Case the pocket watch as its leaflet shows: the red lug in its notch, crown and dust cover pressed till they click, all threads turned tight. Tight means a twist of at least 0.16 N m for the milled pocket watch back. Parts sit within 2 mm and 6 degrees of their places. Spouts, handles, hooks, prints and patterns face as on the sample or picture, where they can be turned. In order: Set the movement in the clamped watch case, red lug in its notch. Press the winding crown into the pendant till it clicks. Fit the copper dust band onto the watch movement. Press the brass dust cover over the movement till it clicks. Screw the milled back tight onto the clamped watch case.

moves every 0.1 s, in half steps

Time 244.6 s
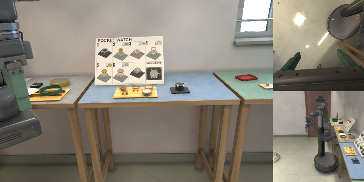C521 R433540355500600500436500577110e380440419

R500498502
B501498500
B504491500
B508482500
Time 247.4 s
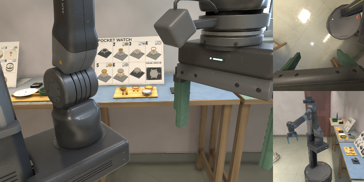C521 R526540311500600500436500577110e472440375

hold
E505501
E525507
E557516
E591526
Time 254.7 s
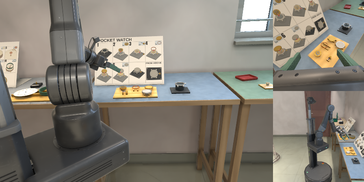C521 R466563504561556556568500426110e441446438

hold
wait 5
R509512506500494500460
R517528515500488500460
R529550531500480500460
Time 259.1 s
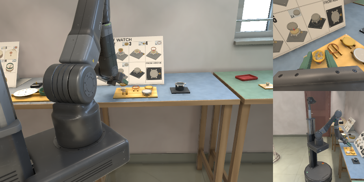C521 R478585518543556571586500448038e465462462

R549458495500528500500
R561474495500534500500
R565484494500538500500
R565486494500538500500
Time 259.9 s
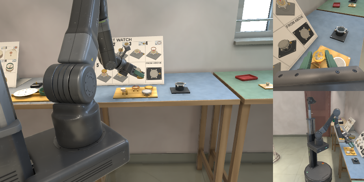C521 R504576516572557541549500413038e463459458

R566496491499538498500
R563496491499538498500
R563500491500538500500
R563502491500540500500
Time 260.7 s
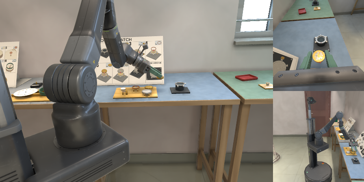C521 R530577513582557497496500400038e467468468

R535502492502524499500
R522500493500516500500
R510498496
R503498498
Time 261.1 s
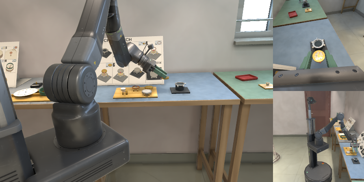C521 R536578513581557486483500401038e470471470

hold
R501498497
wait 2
R514498496
R531500492
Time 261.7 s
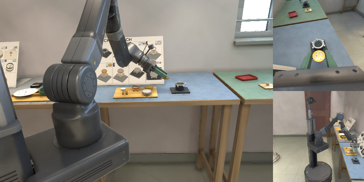C521 R537578512581557486483500401038e471471470

R555502489
R570504486
R570506486
R557510490
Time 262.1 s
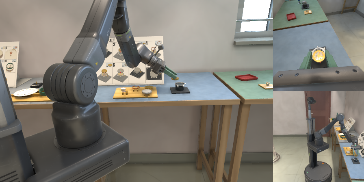C521 R550579510581557486483500401038e479473469

R535516492
R516520495
R503520498
R499516498
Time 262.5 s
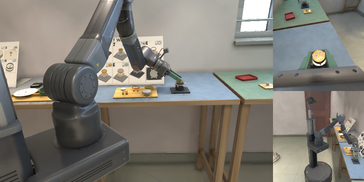C521 R555583510581557486483500401038e483476470

R499510498
R499508498
R501506497
R501506497
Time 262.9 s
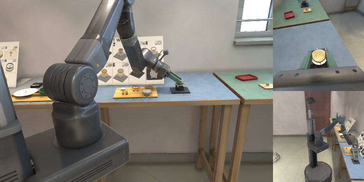C521 R555585510581557486483500401038e484478471

hold
hold
R499498498500500500511
R499496498
hold
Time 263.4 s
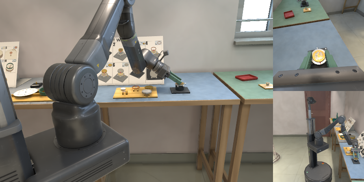C521 R555586510581557486483500401038e484478472

hold
hold
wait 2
R498484497
R491472496502500499479
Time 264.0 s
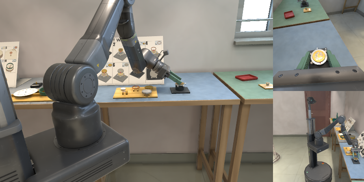C521 R555585510581557486483500401049e484477471

R461468491502498499500
R431474489500496500500
R412482485500496500500
R404488483500496500500
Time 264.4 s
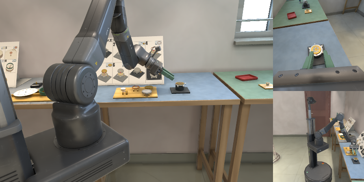C521 R542579508582557489486500401028e475471469

R401490482500496500500
R399492484498496501500
R399498484498496501500
R401502482500494500500
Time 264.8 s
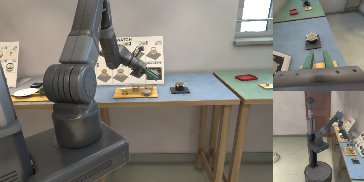C521 R524578505582557491489500401028e461466467

R402508484501494502500
R402512484501496502500
R402516484500496500500
R404518483500496500500
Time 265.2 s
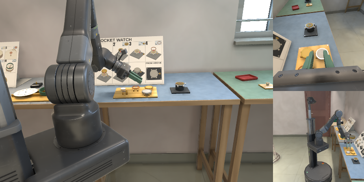C521 R500581502582557495494500400028e447465467

R414518484500496500500
R429518486
R454520491499498503500
R479520497
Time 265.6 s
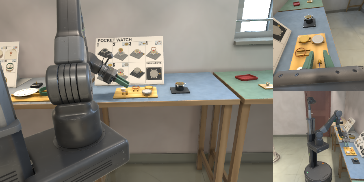C521 R485584499583556497496500400028e435467468

R494512499
R499504498500500500500
hold
hold
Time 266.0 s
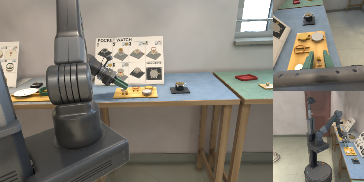C521 R483587499582557497496500400028e435468469

R502510499
R502520499
R500524500
R500518500
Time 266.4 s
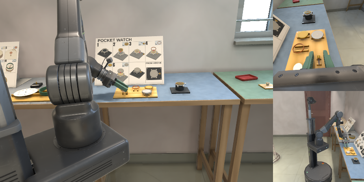C521 R483590499582557497496500400028e434471472

R501510497
R501502497
hold
R500498500500500500472
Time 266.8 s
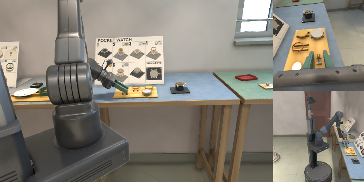C521 R483591499582557497496500400028e434472473

hold
R501500497
hold
hold
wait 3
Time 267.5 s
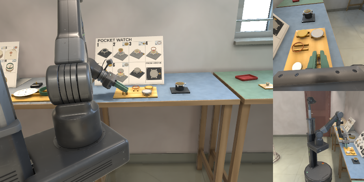C521 R483591500582557497496500400010e434472473

R501484497
R503466498
R519446500
R540440503
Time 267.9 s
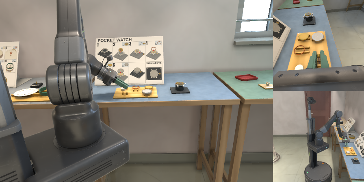C521 R484587499582557497496500400010e436467468

R571452507
R594472509
R606482510
R606482510
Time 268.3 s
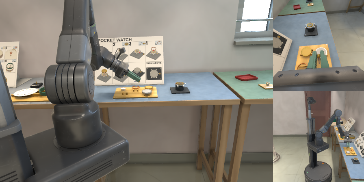C521 R503578502582557496496500400010e450463465

R606486510
R606490510
R608494509
R607498508
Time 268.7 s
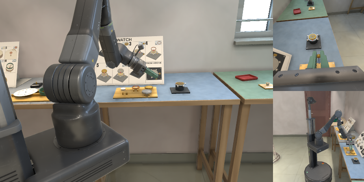C521 R526576504582557496496500400010e465463464

R606502510
R606506510
R605512509
R604514510
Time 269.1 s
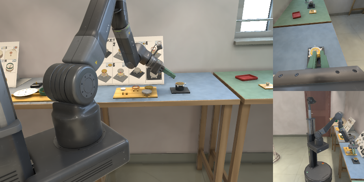C521 R549577507582557496496500400010e480468464

R601514509
R594516509
R571522507
R543528504
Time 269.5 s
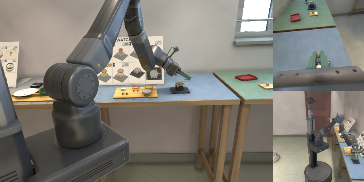C521 R569582509582557496496500400010e493475465

R518528503
R504526500
R499516498
hold
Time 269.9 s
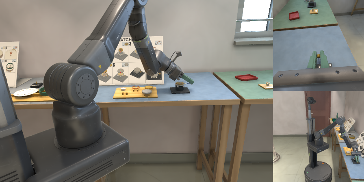C521 R571587509582557497496500400010e496480467

hold
R494500499
R489500498
R487500499
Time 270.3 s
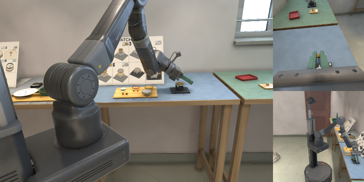C521 R570587509582557497496500400010e495479467

R487498499
R485498498
R480500498
R478498500
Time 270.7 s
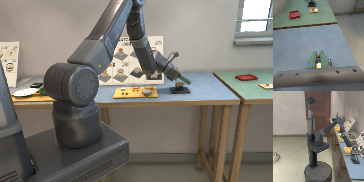C521 R567587509582557497496500400010e494479467

R480498498
R480498498
R478500500
R476500499
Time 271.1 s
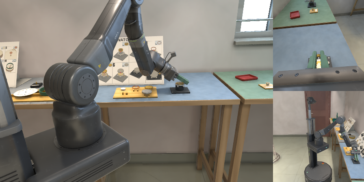C521 R565587509583556497496500400010e492478468

R470500498
R470500498
R473500498
R489500498
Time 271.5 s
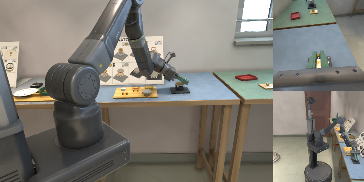C521 R565587509584555497496501400010e492478468

R502500496
R505500497
hold
R500500500
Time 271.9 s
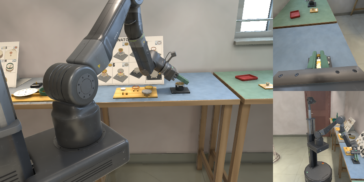C521 R565587509582556497496500400010e492478468

hold
R500500500500500500511
hold
R499500498
hold
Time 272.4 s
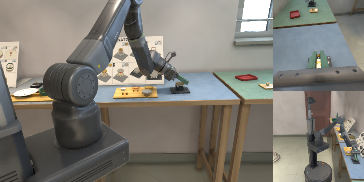C521 R565587509582556497496500400019e492478468

hold
hold
hold
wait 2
R499484498
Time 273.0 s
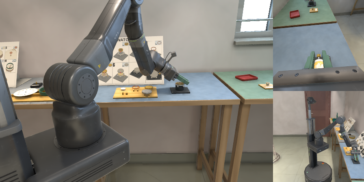C521 R565587509582557497496500400021e492478468

R494470499501498502538
R471464502500494500500
R441468504500488500500
R417476511502484499500
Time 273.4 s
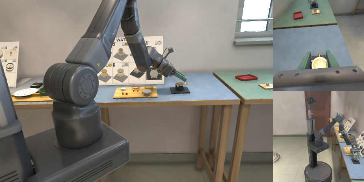C521 R558581510582557500501500400056e487472465

R407482510502482499500
R402490510500480500500
R400494511500480500500
R400498511500480500500
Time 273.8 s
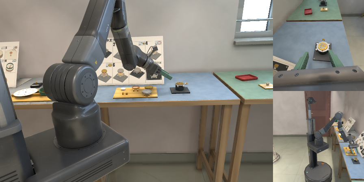C521 R538579513582556513515500401059e476466464

R400502511500480500500
R400508511500480500500
R400512511500480500500
R402516510500482500500
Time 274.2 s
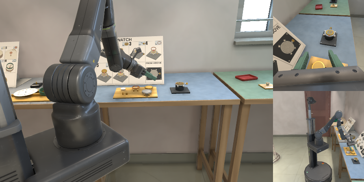C521 R516580516579556524529500404059e466465465

R405518511500482500500
R414520510500482500500
R429518507500486500500
R456518502500492500500
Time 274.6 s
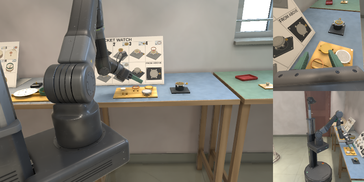C521 R498584518576556534541500409059e456466468

R478518500500496500500
R493512500
R499504498501498502500
hold
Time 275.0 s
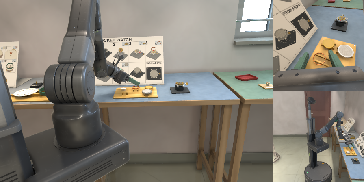C521 R495587518575556535543500410059e454468470

hold
R500510500
R500520500
R502522499
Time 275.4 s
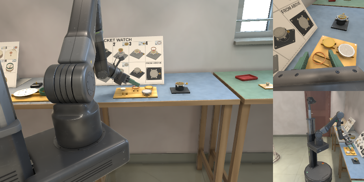C521 R495589519575556536543500410059e455470472

R503518498
R501510497
hold
hold
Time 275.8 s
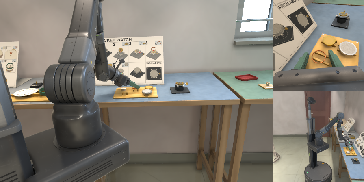C521 R495592519575556536543500410059e455472474

R501498497500500500481
hold
hold
hold
hold
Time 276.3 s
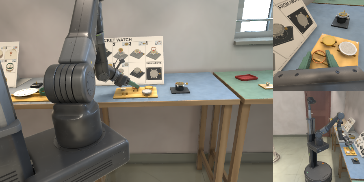C521 R495592518575556536543500410042e456472474

hold
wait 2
R499482498
R503464498
R517444496
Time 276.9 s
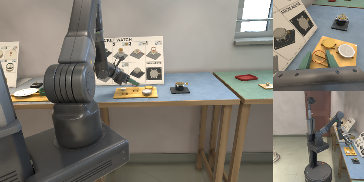C521 R496587518575556536543500410042e455469471

R538438492
R566450489
R593468486
R606480484
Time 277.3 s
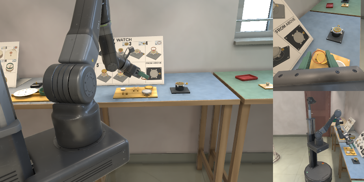C521 R509579517575556536543500410042e464462462

R608486483
R608492483
R607498482
R607504482
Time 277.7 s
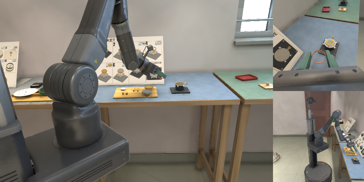C521 R535577513575556536543500410042e481461456

R604508484
R595512485
R580514487
R550518492
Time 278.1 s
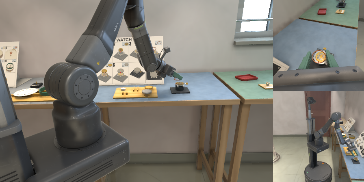C521 R554580511575556536543500410042e494465452

R521520496
R503512498
R501504497
hold
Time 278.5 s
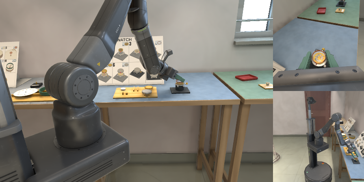C521 R555583510575556536543500410042e498468453

R499498498
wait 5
R499504498
R499508498
R499510498
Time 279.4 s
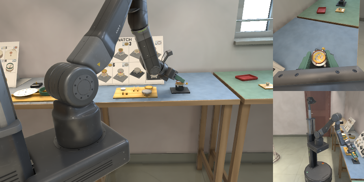C521 R555584510575556536543500410042e498468453

R499508498
R499506498
R499506498
hold
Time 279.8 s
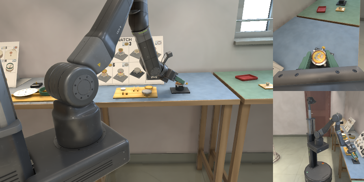C521 R555586510575556536543500410042e499470454

hold
R499498498500500500511
hold
hold
hold
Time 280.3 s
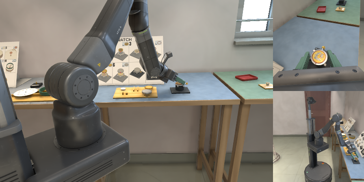C521 R555586510575556536543500410053e499470454

hold
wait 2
R496482498
R487470499500502500510
R456470505
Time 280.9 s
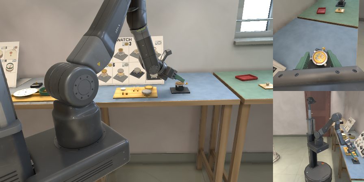C521 R553582510575556535542500409053e497467453

R424480508500504500500
R405488511500506500500
R398496511502508499500
R395506510500506500500
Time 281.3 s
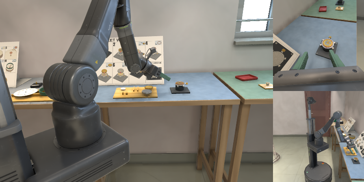C521 R533580513577556532538501408063e483464458

R397514509499506498500
R408518509499506498500
R422522507500504500500
R450522503
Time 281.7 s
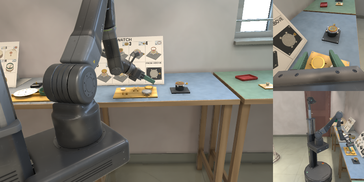C521 R514585515578556529535500406063e469466466

R477520501500502500500
R492512498
hold
hold
hold
